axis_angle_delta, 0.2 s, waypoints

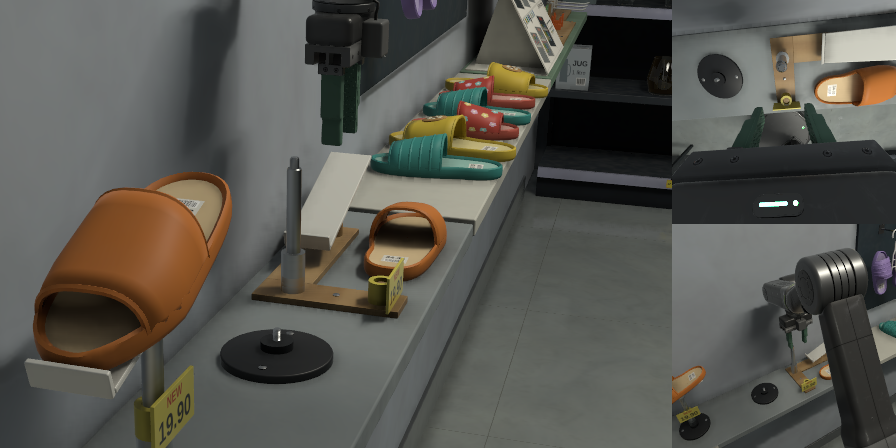R 402 -475 197, 0 0 -100, -65 -76 0, 50. Camera 900 554 464, -41 -86 -31, -90 43 2

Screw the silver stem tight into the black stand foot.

position: 0.7 -0.6 -1.5
